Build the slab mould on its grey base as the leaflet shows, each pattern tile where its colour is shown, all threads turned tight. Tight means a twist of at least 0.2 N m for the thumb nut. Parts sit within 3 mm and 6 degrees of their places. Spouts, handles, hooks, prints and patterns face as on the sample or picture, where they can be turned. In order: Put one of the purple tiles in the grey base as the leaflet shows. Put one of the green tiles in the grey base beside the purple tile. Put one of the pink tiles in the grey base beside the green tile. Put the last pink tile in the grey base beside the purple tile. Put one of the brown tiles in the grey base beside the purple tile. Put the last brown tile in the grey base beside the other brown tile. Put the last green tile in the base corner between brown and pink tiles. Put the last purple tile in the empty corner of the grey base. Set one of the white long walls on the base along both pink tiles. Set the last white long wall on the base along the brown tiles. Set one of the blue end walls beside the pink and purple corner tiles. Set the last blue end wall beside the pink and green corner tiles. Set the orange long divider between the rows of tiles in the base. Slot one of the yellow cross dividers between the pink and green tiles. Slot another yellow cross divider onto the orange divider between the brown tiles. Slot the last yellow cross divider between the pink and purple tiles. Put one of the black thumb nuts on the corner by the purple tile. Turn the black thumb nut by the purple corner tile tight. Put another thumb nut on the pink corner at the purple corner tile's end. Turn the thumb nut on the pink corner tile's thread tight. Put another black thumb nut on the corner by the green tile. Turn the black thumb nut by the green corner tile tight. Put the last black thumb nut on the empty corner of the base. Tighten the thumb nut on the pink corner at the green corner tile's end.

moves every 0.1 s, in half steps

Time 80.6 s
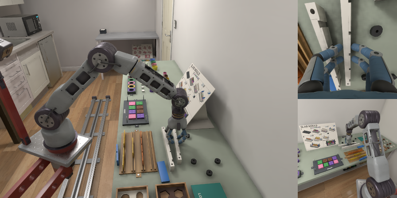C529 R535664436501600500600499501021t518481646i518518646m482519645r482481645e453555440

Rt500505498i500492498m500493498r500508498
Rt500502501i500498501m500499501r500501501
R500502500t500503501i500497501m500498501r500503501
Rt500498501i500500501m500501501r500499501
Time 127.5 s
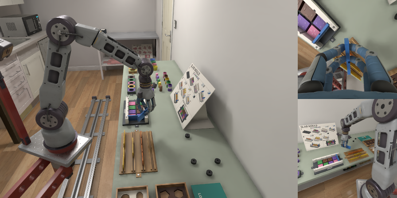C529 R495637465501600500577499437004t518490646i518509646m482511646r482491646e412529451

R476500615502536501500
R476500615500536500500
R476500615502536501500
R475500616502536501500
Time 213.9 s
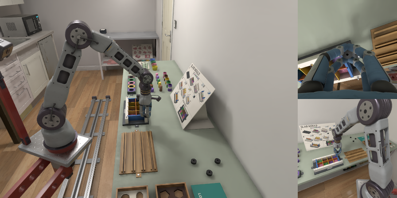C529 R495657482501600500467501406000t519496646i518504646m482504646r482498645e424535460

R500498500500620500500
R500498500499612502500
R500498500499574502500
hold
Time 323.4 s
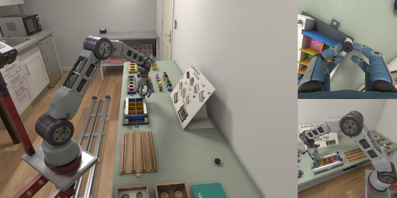C529 R491656543500600501582499557024t519481647i518521647m482517647r482482647e438554475

Rt500500499m500494500r500505500
Rm500494500r500505500
Rm500494500r500505500
Rm500494500r500505500
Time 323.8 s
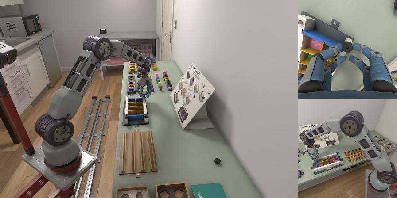C529 R491656543500600501582499557025t519480647i518522647m482510647r482488647e438554475

Rm500494499r500505500
Rr500506500
Ri500497499m500498499r500502499
Rt500512496i500480493m500483491r500517491
Rt500524489i500465482m500468479r500531479
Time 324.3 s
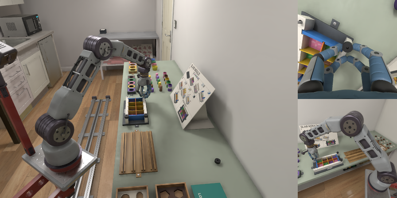C529 R491657543500600501582499557020t519482646i518519647m482504646r482494646e438554475

Rt500530483i500457473m500461469r500539470
Rt500529484i500458474m500462470r500538471
R498498499500508500500t500529484i500458474m500462470
R496498498500524500500
R495498497500536500500
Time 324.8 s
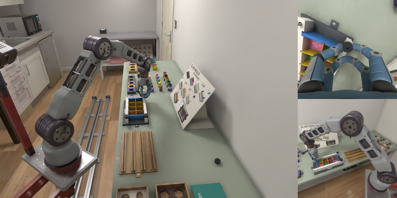C529 R491657542500600501586499551019t519483645i518519646m482503645r482494645e438553475

R495498497500542500500
R495498497500544500500
R493498496500544500500
R492498498502544501500
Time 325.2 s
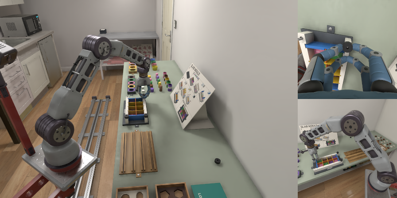C529 R490657542501600500597499523019t518483645i518519646m482503645r482494645e437553474

R494498499502542501500
R496498500500534500500
R498498499500520500500
R498498499
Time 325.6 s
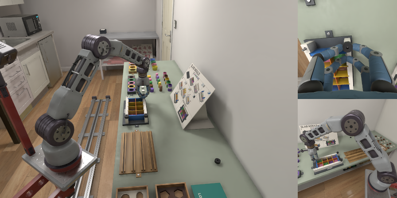C529 R489657542501600501600499502019t517483645i518519646m482503645r482494645e437552474

hold
hold
hold
R498498499500518500500
R496498500500532500500
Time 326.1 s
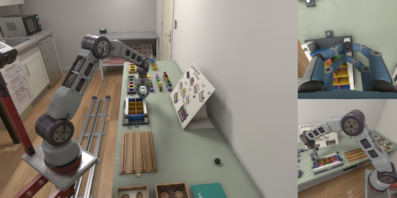C529 R489657542500600501600500498019t517483645i518519646m482503645r482494645e437552474

R496498500500528500500
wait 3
Ri499458475
Ri499458475
Ri499458475
Ri498458475
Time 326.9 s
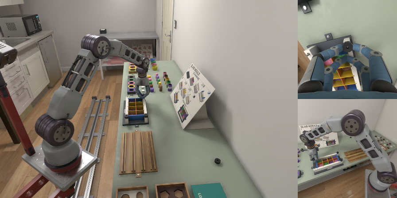C529 R488657542501600501599499487019t517483645i518519646m482503645r482494645e437552474

Ri498458475
Ri498458475
Ri498458475
Ri498458475
R498496499t501515494i499476490m500479488r500522488
Rt500499500i500499500m500499500r500501500
R500496500i500501500m500501500r500499500
R500496500
Rt500500499m500500499r500500499
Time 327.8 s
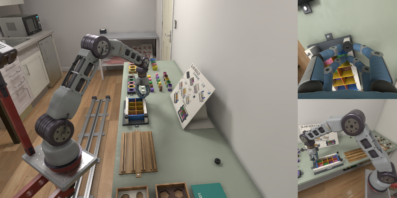C529 R488656542501600501599500486024t517481646i518522647m482506646r482492646e436552474

Rt500500499i500500499m500500499r500500499
Rt500496500i500503500m500504500r500496500
R500498500t501491501i500506500m500510501r500490501
R500492500t501492501m500514501r500487501
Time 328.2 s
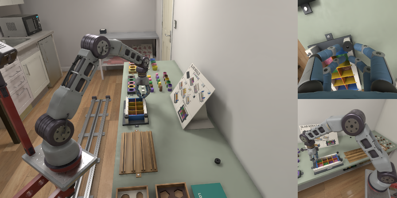C529 R488656542501600501599500486034t518475646i518525647m482512646r482486646e436552474

R500484500t501497501i500502500m500514501r500489501
R505464491t500501500i500499500
R515442476500502500500t500502500i500498500r500497500
R530432453t500503500i500497500
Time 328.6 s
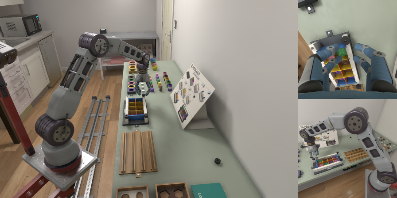C529 R489649540501600501599500485035t518474646i518526647m482523647r482477647e435549471

R546440429500504500500
R558458411499506502500
R562472404500506500500
R564482400500506500500
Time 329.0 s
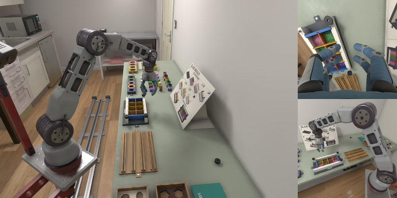C529 R501639521501600501598500482031t518476647i518524647m482523647r482477647e437543460

R564486400500506500500
R566494400497506501500
R564496400498506499500
R565498399500506500500
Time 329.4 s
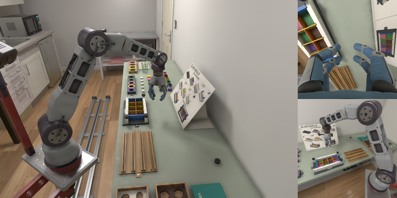C529 R514637500500600501597500477031t518476647i518524647m482523647r482477647e441541451

R565498399500506500500
R566502400498506499500
R564500400498506499500
R564500400500506500500
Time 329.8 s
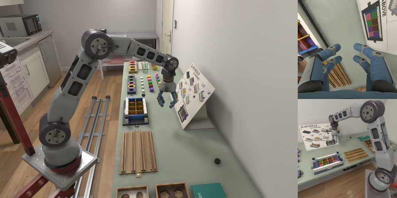C529 R527637480500600501596500473031t518476647i518524647m482523647r482477647e446541443

R564500400500506500500
R565500399498506499500
R565502399498506499500
R566500400500506500500
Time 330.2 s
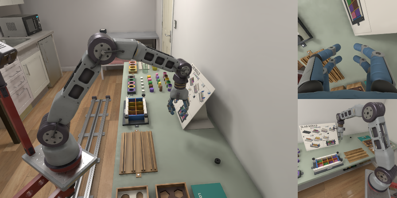C529 R540637459500600501595500469031t518476647i518524647m482523647r482477647e453544435

R565500401500506500500
R564500400
R564500400498506499500
R566504400498506499500
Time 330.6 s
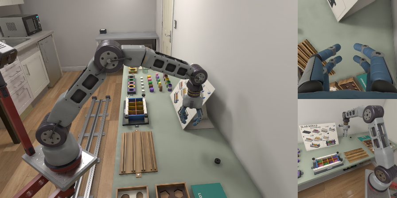C529 R554637439500600501594500465031t518476647i518524647m482523647r482477647e462549427

R566506400500506500500
R564512400500506500500
R564516400500506500500
R562526404498506499500
